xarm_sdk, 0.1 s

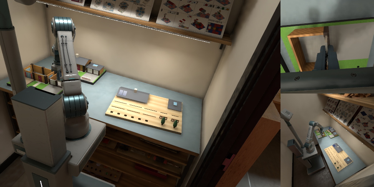R 440 370 99, 0 7 -100, -100 -2 0, 3. Base. Camera -570 -437 854, 82 17 -55, 29 -94 15
arm.set_servo_cartesian([439.9, 370.4, 99.0, 180.0, 4.1, -89.0])
arm.set_gripper_position(23)
base.move(0.0, 0.0, 0.0)

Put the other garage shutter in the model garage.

arm.set_servo_cartesian([439.9, 371.0, 94.9, 180.4, 2.4, -89.0])
arm.set_gripper_position(0)
